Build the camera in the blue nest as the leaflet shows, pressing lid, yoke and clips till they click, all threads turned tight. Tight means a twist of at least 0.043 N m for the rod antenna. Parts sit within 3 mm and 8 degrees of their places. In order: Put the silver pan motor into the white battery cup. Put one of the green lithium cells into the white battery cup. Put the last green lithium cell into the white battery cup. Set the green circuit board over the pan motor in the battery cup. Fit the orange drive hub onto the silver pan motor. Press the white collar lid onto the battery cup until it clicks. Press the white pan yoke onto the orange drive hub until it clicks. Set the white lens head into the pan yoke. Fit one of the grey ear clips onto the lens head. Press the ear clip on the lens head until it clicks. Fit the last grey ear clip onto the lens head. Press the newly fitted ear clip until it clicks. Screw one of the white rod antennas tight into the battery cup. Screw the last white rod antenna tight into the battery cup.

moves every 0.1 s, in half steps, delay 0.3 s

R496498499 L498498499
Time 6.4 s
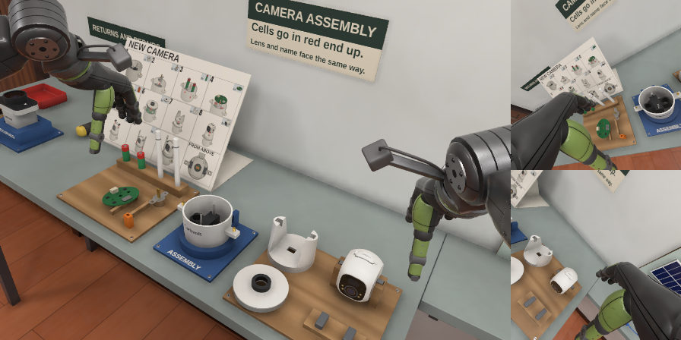C534 R564595355500600500532500595096t515488623i521606624m504606625r487607622l472604602e562552255 L448589406500600499468499405096t515512623i521394624m504394625r487393622l472396602e371573370

hold
Re502496501 Le497498501
Re502490501 L496500499e496494500
R498498499e504486500 Le493492502
R499500497e506482500 Le493490502
Re506478500 Le493486502
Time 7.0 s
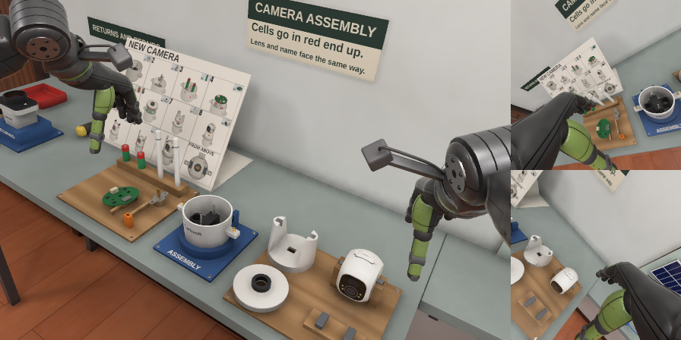C534 R564595355500600500532500595096t515488623i521606624m504606625r487607622l472604602e562552255 L448588406500600500468499405096t515512623i521394624m504394625r487393622l472396602e371572370

Re506476500 Le491484501
Re506474502 Le491482501
Re506472502 Le493482502
Re507472503 Le493482502
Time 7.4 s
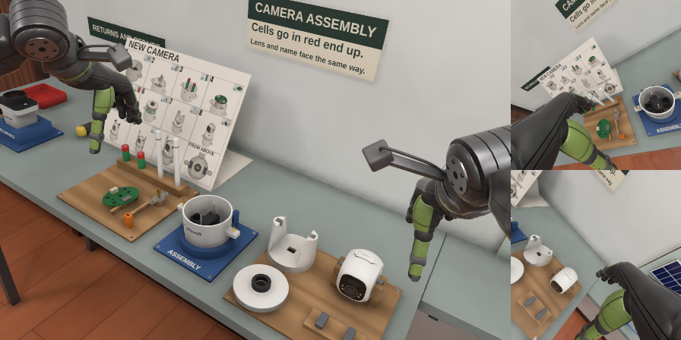C534 R564596355500600500532500595096t515488623i521606624m504606625r487607622l472604602e563548255 L448589406500600499468499405096t515512623i521394624m504394625r487393622l472396602e370570370

Re507470505 L498498499e493480502
Re507470505 Le493478502
Re505470504 Le494480500
Re504474506 Le494482500
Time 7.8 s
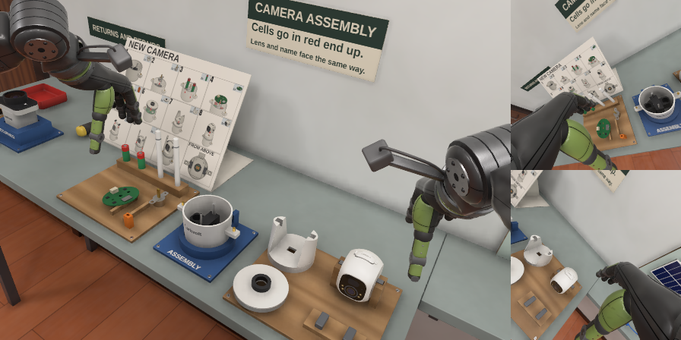C534 R564596355500600500532500595096t515488623i521606624m504606625r487607622l472604602e564543255 L448589406500600499468499405096t515512623i521394624m504394625r487393622l472396602e368566371

R495496496e504478506 L496496499e496486500
Re502482505 Le497488501
hold
Re500492504 Le500496500
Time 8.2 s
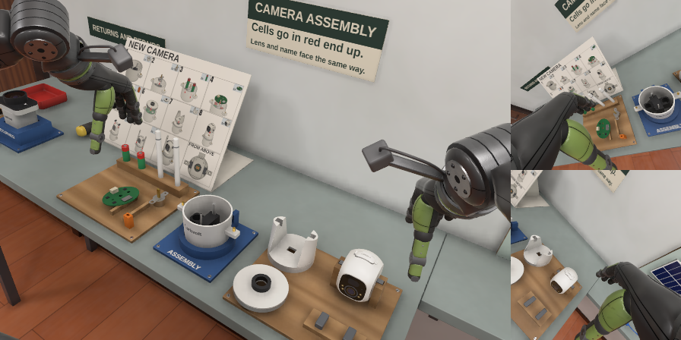C534 R564596355500600500532500595096t515488623i521606624m504606625r487607622l472604602e565536256 L448589406500600499468499405096t515512623i521394624m504394625r487393622l472396602e366561371

hold
hold
hold
hold
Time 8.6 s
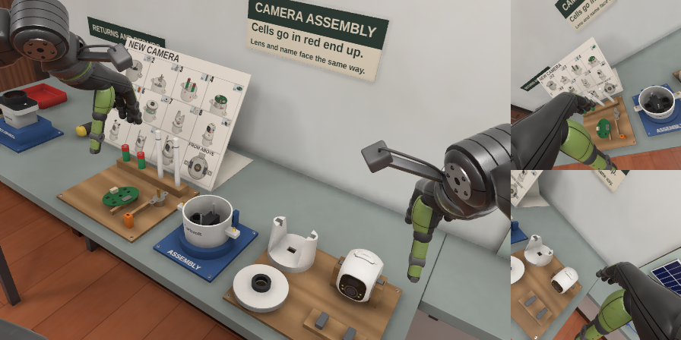C534 R564595355500600500532500595096t515488623i521606624m504606625r487607622l472604602e566534256 L448589406500600499468499405096t515512623i521394624m504394625r487393622l472396602e366559371

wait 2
R496496500 B501501498
R495496502500498500500 B502502496
R492496503 B503502494
R490498505500496500500 B504503492
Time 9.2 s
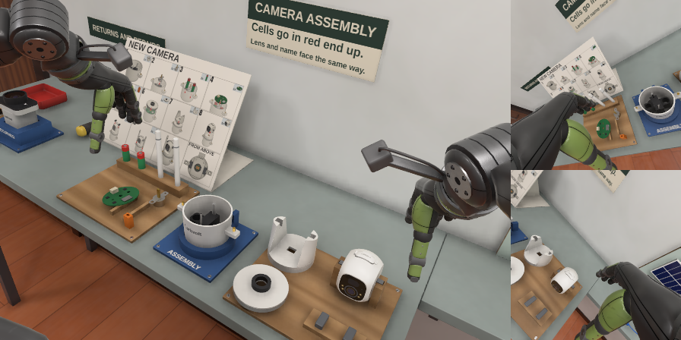C534 R564596355500600500532500595096t515488623i521606624m504606625r487607622l472604602e566534256 L448589406500600499468499405096t515512623i521394624m504394625r487393622l472396602e366559371

R490498505 B505504490
R490498505500496500500 B506505489
R487496506501494498500 B506505487
R486496508501494498500 B507505486
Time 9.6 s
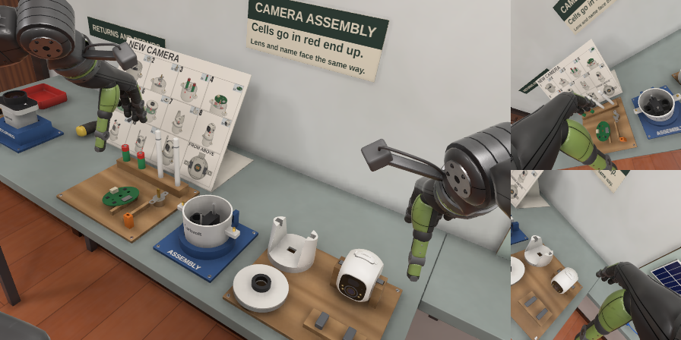C534 R564596355500600500532500595096t515488623i521606624m504606625r487607622l472604602e565533257 L450589408500600499466499406096t515512623i521394624m504394625r487393622l472396602e367559373

R484496507500494500500 B508506484
R484498507500492500500 B508507483
R483498511500492500500 B509507481
R481496510500492500500 B510507480
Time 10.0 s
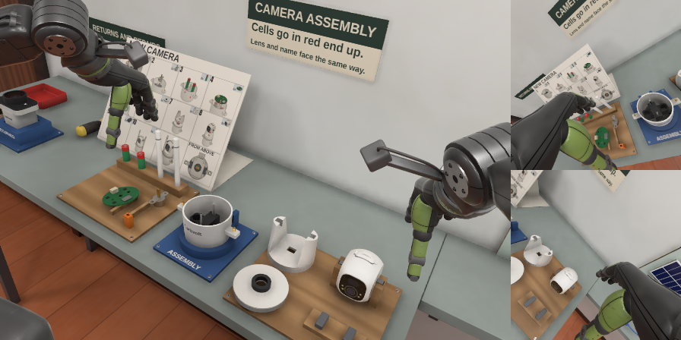C534 R564595355501600500532499595096t515488623i521606624m504606625r487607622l472604602e563532257 L454589410500600499462499407096t515512623i521394624m504394625r487393622l472396602e370559379

R481496510500492500500 B510508479
R480498512500492500500 B510509479
R479496511502492501500 B511509478
R479496511502490501500 B512509477
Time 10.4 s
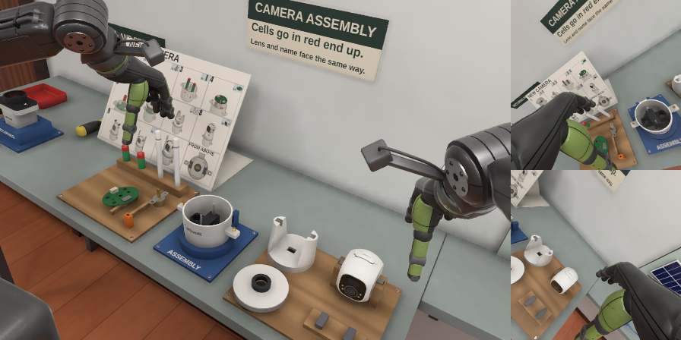C534 R564595355501600500532500595096t515488623i521606624m504606625r487607622l472604602e560531257 L461589414500600499457499410096t515512623i521394624m504394625r487393622l472396602e375559388

R480498514500490500500 B512509476
R480498514500490500500 B512509476
R480498514500490500500 B512509476
R479498511500490500500 B512509476
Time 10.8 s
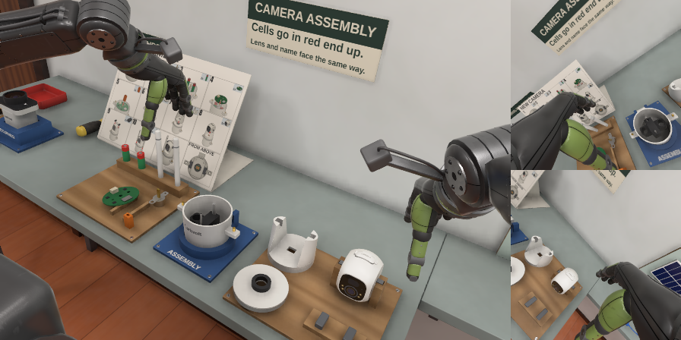C534 R564595355500600501532499595096t515488623i521606624m504606625r487607622l472604602e557530257 L468589418500600499451499413096t515512623i521394624m504394625r487393622l472396602e381559397

R479496511500490500500 B512509475
R478496513500492500500 B511509476
R480498512500492500500 B511509477
R479498511500490500500 B511509477
